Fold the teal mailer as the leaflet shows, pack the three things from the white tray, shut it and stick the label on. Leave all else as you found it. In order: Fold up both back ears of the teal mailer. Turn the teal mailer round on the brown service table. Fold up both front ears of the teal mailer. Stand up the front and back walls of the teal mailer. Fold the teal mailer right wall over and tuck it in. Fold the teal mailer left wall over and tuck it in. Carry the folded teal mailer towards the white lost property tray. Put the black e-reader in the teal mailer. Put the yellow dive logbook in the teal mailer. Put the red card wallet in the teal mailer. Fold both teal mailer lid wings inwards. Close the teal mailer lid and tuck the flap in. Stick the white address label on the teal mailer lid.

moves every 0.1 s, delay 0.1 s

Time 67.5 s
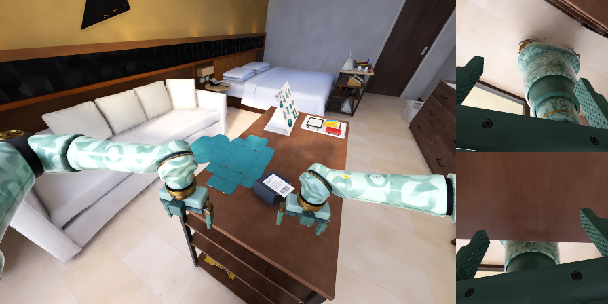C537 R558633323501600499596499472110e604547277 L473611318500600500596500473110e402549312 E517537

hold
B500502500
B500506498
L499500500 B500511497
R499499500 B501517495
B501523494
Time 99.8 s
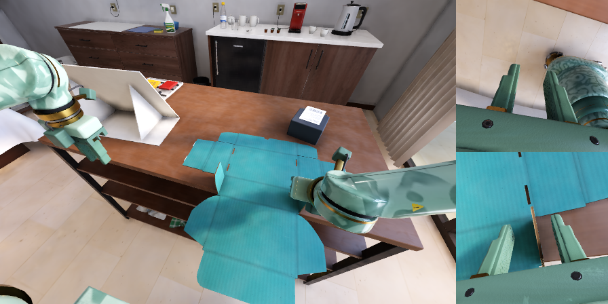C546 R554602313514581557597500475020e609524269 L416584324500600500597500475030e369539270 E516546

R500500500500500500480 L500500499
R500500500499500500500
R501498503493500501500
R502496506486500503500
R503495507483500505500
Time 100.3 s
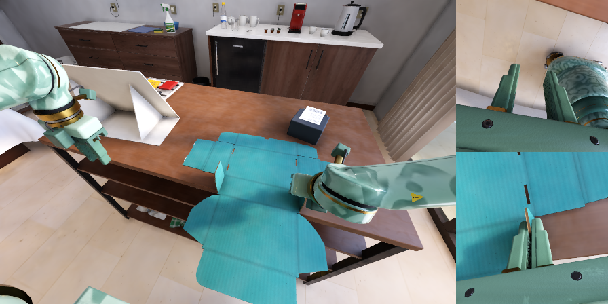C546 R554601314513587548597499475002e610523268 L415584324500600500597500475030e369539270 E516546

R502495507483500505500
R501497504489500503500
hold
hold
hold
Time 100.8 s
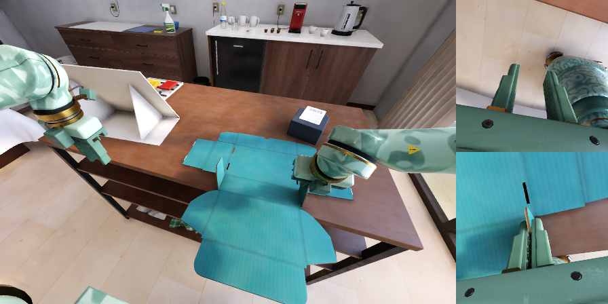C546 R555600317509594534597500475002e610522267 L415584324500600500597500475030e369539270 E516546

hold
R490500490496508502500
R481499481493515503500
R476499477491518503500
R476499477491518504500
R477499479492518505500
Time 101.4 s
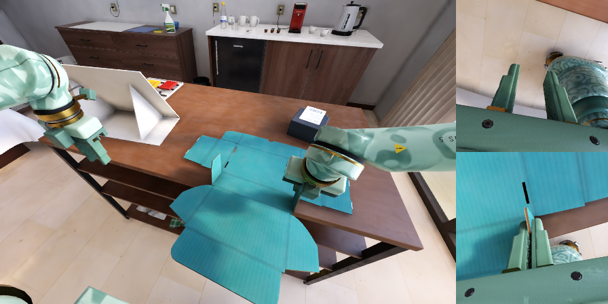C546 R547600309512596524589500455002e604522273 L416584324500600500597500475030e369539270 E516546

R477500480492517506500
R476500482492517506500
R475500484493518506500
R475500485493518507500
R476500486494517508500
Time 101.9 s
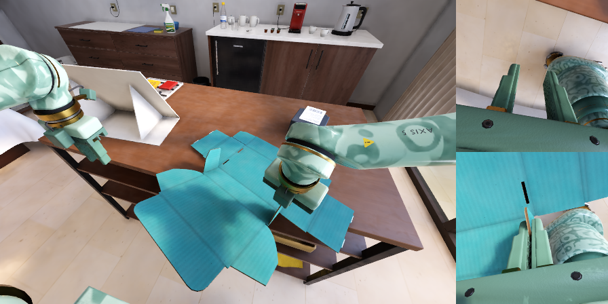C546 R534599300510599509569500427002e597527278 L416584324500600500597500475030e369539270 E516546

R476501488494517508500
R475501490495518508500
R475501492496518508500
R476501492496517508500
R476501494496517509500
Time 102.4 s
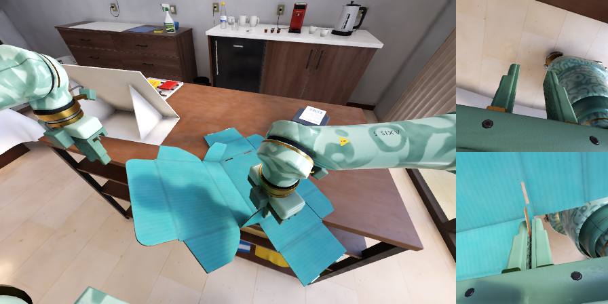C546 R521600294499600500541500409002e592534282 L416584324500600500597500475030e369539270 E516546

R476501496497518509500
R477501497498518509500
R477501498498518509500e497523501
R478501500499518509500
R479501501500518509500
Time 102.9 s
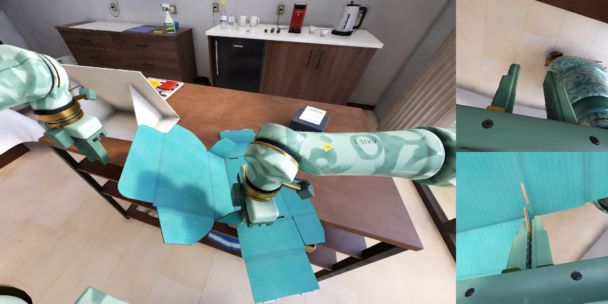C546 R508600293484599499508500400002e588544283 L415584324500600500597500475030e369539270 E516546

R480502502500517509500
R480502504501517509500
R481501506501518509500
R482501506502518509500
R485502507502518509500
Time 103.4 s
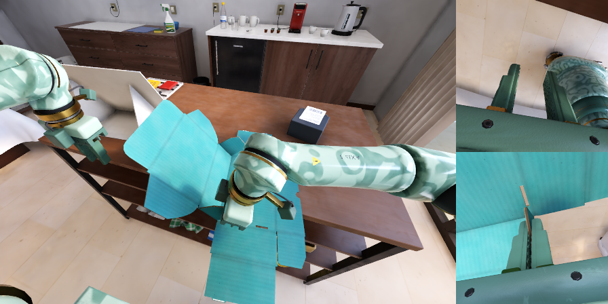C546 R498601295471596508475500403002e585553283 L415584324500600500597500475030e369539270 E516546

R486502509503518509500
R487501511503518508500
R488501512503518506500
R489501515503519505500
R491500517502520503500
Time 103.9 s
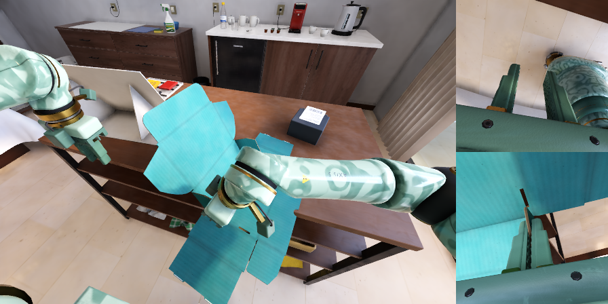C546 R491602301466591524444501417002e581559283 L415584324500600500597500475030e369539270 E516546

R493500518501519502500e486495506
R495500520500519501500e487485507
R499499522500519501500e488483506
R502499523501520501500e490483505
R506499525501520501500e492485504
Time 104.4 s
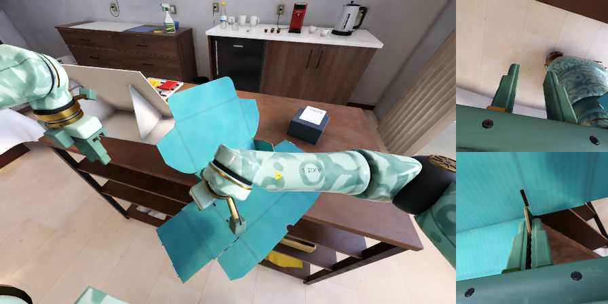C546 R488602312476590535418500443002e573552287 L416584324500600500597500475030e369539270 E516546

R510499526500519501500e494485503
R514499527500519501500e497486502
R518500527501519500500
R521499526501518500500
R523499524501516501500
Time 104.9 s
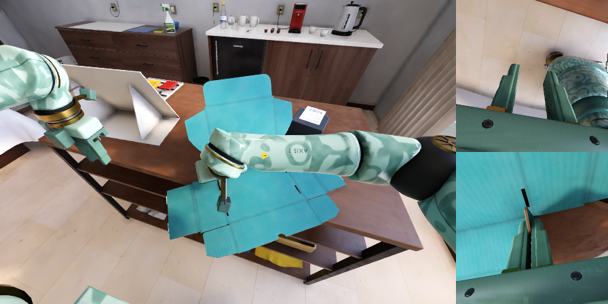C546 R495602326490590542403500475002e572546288 L416584324500600500597500475030e369539270 E516546

R525500523501515500500e506492500
R526501521501514499500e505488500
R527500521501513499500
R528500520501513499500
R528500518501513499500
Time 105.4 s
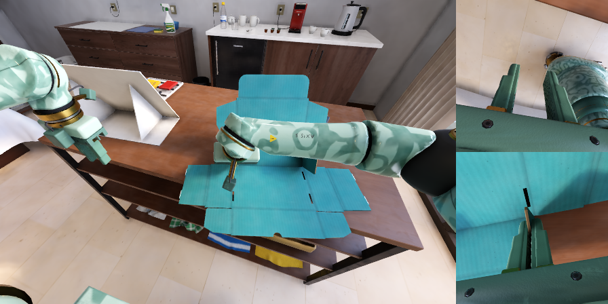C546 R509602338500590543400499502002e575543287 L416584324500600500597500475030e369539270 E516546

R528500518501512499500
R529500517501511499500
R530500516501511499500
R530500513501508499500
R531500510501505499500
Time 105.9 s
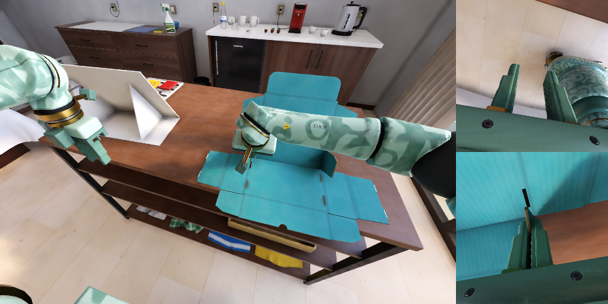C546 R524602347510590542403500524002e580543286 L415584324500600500597500475030e369539270 E516546

R532501507
R532502505
R532502505
R529503504
R517506499
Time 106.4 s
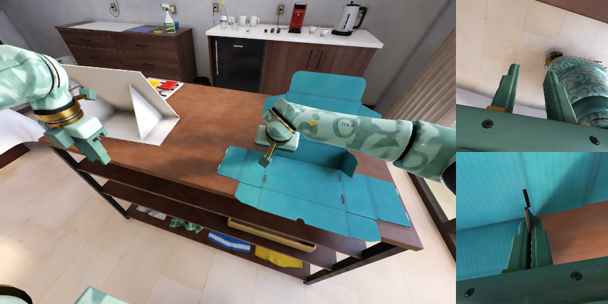C546 R541603351511590542404500527002e591544282 L415584324500600500597500475030e369539270 E516546

R505511494
R500514491
R499517490
R500515492
R501512496495501500500
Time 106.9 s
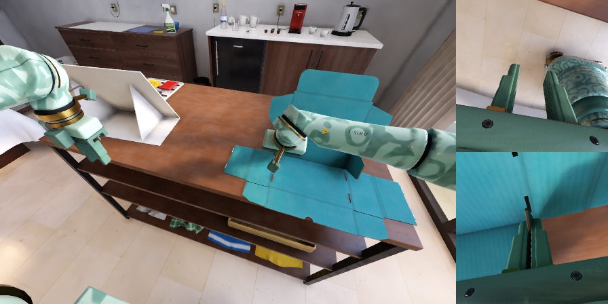C546 R543605350511588545403499526003e594546281 L416584324500600500597500475030e369539271 E516546

R502507499490501501500
R503503501484501503500
R504501503481501504500
R504500504480501504500
R503500504480501504500
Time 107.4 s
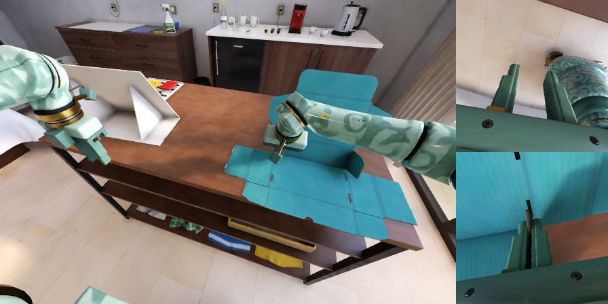C546 R543604350506597525404499526003e588543284 L416584324500600500597500475030e369539271 E516546

R502500504481500504500
R503501504483500504500
R502501503485500503500
R501503502491501501500
R500504500496501500500
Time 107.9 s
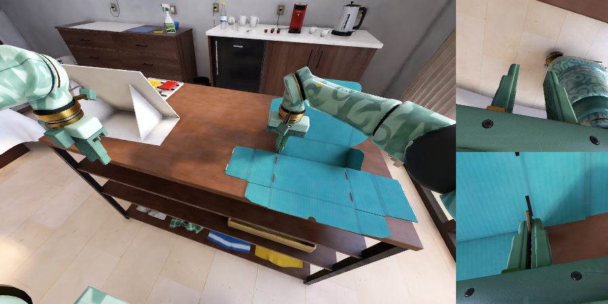C546 R544602353498600495404499527002e571541288 L416584324500600500597500475030e369539270 E516546

hold
hold
R500500500500500500500
hold
R500500500
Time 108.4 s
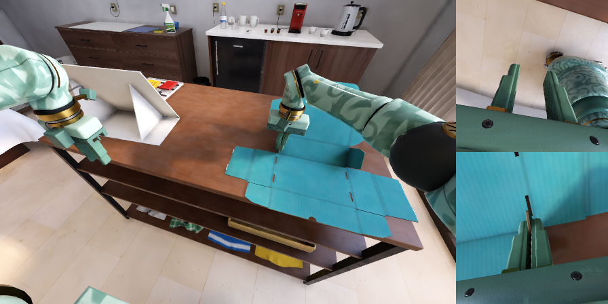C546 R544601353497600494404499527002e570541288 L415584324500600500597500475030e369539270 E516546

hold
R500500500500500500520
hold
R499500499
hold
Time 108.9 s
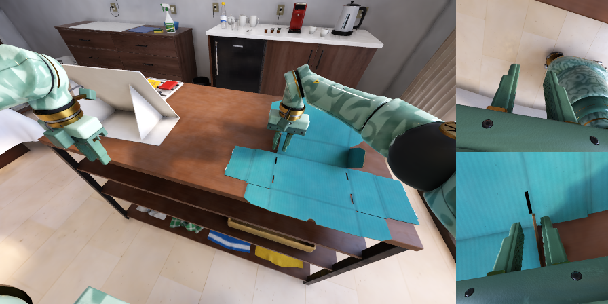C546 R544602353497600493404499527022e570541288 L415584324500600500597500475030e369539270 E516546

R500499499500500500523
hold
R500498500
R500483500500500499500
R501464500500499499497
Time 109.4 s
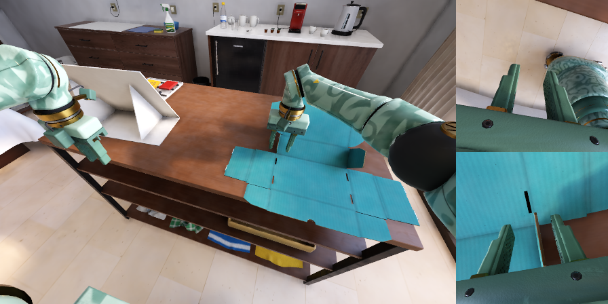C546 R544599353498600493404500527045e570540288 L415584324500600500597500475030e369539270 E516546

R505459493501494499500
R510468483502487499500
R513481476502483498500
R513492473502481498496
R513497472501481498500
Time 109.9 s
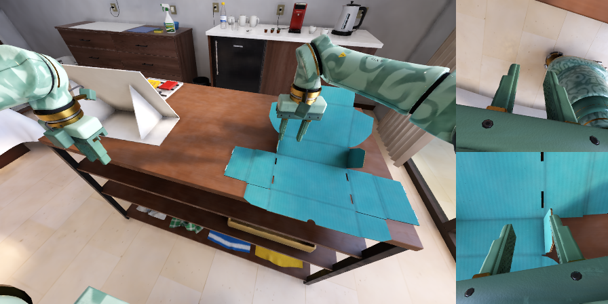C546 R549585344502600497400502504038e585529284 L415584324500600500597500475030e369539270 E516546

R513499472501481499497
R514500473502481499500
R514499473502481498500
R513499472501481498500
R512500472501480498495
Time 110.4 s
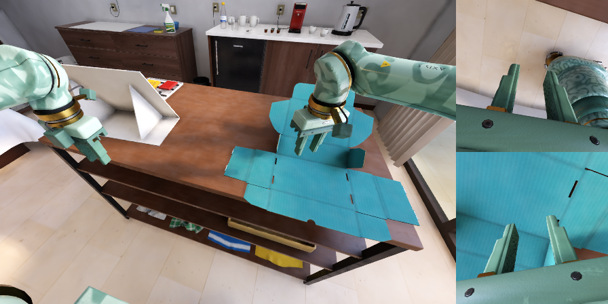C546 R556585330505600502405506469035e602526275 L415584324500600500597500475030e369539270 E516546

R513500473502480498500
R513499473502481498500
R513499473501481498500
R513499473501481498495
R512500473502481499500
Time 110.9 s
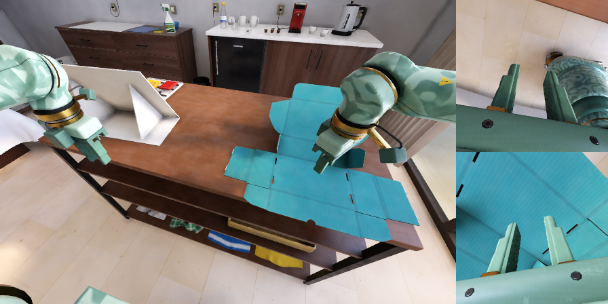C546 R563584316507599508422511438025e614524264 L415584324500600500597500475030e369539270 E516546

R511500475502481499500
R510500477501481498500
R509501479500481498496
R508501480500481498500
R507501482500481499500
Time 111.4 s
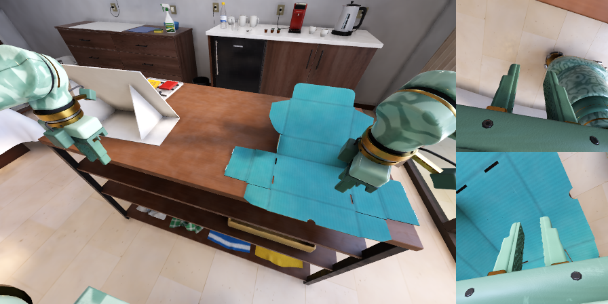C546 R569585304506599513449514415021e623524253 L415584324500600500597500475030e369539270 E516546

R505501484500481499500
R504502485499481499496
R504502486499481499500
R503502488499481499500 L501500499500500500494
R502502489499481498500 L516502495
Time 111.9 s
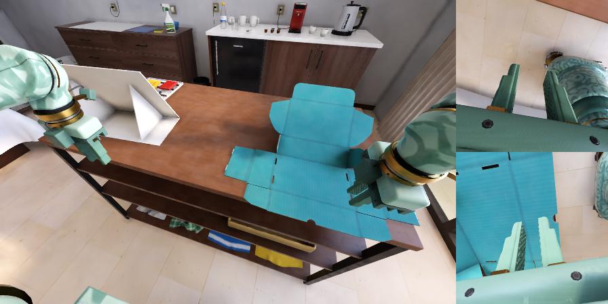C546 R571586296502599514483514402017e627524245 L416584324500600500597500475024e369539270 E516546

R502502490499482498496 L535506491500500500494
R502503490499482499500 L546508489500501500500
R502504491499481499500 L548509487500501500494
R501503491499481499500 L548509487
R500503492498481499497 L548509487500500499496
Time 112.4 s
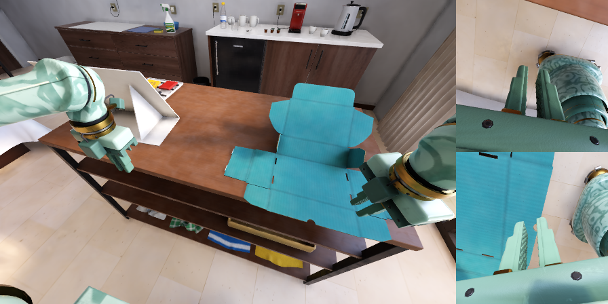C546 R572587291500599513518512402013e629525241 L438588318499600500597501474012e376538285 E516546

R499503493498481499500 L549509487
R499503494498482499500 L548509487500501499494e530495536
R500503493498482499500 L548508487e535495536
R500503493498481499500 L547508488
R499504494498481499500 L532505491
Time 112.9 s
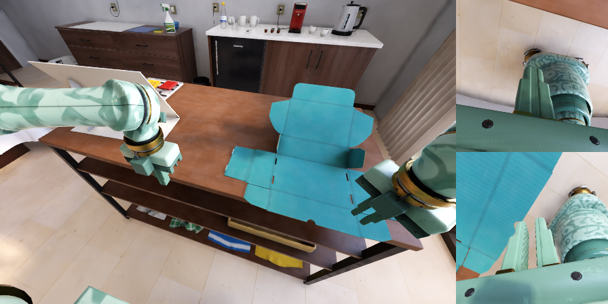C546 R572590288498600508552508415010e630525240 L464593312499600500596501473000e393536305 E516546

R499504495498481498497 L513502496
R498503494499481498500
R498503494499481499500
R499504494498481499500
R500504494498481499495
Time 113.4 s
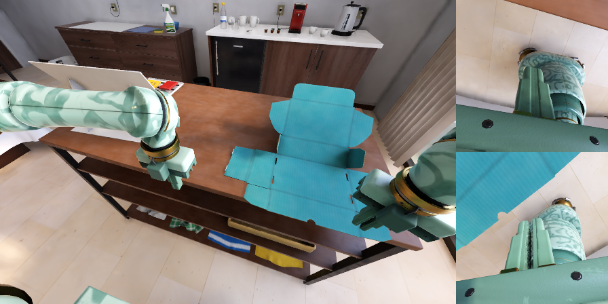C546 R571592285498600505579504438005e630524240 L468594312500600500596500473000e396536307 E516546

R499503494498482499500
R499503494498482499500
R499503494498481498500
R500504494498481498500
R500502496499488499500
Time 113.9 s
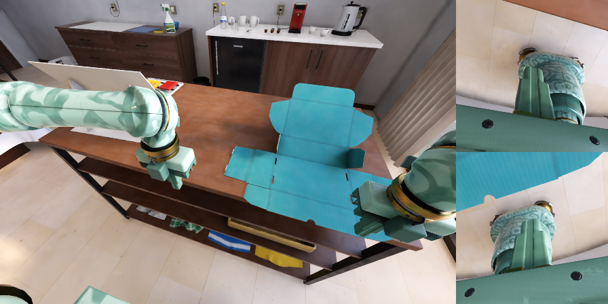C546 R571594282500600500595501470000e629524241 L468594312500600500596500473000e396536307 E516546

hold
R500499500500499500500
R500500500
hold
hold
B502496499
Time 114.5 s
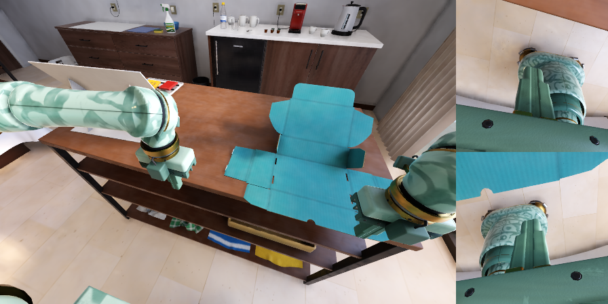C546 R571594282500600500596500474000e629524241 L468594312500600500596500473000e396536307 E516546

B506489498
B511481497
B516473496
B520467495
B521463495
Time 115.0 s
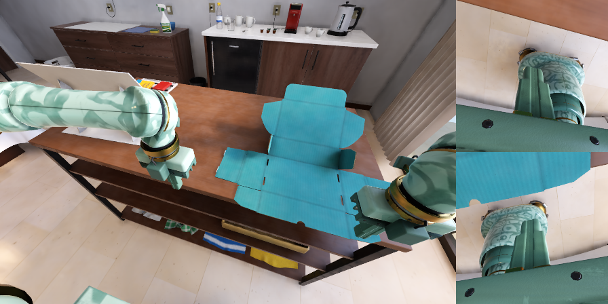C546 R571594282500600500596500474000e632524241 L468594312500600500596500473000e399536307 E516546

B521462494
B521464494
B518469495
B514475496
B510483498
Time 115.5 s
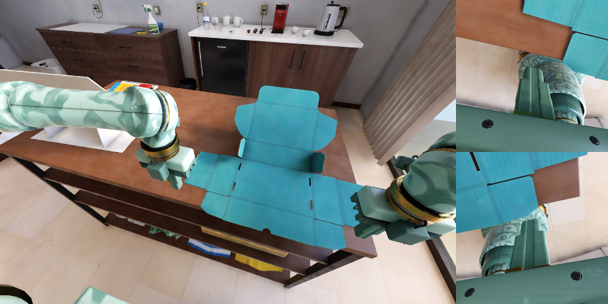C546 R571594282499600500596501474000e630524241 L468594311500600500596500473000e397536307 E516546

hold
hold
hold
hold
hold
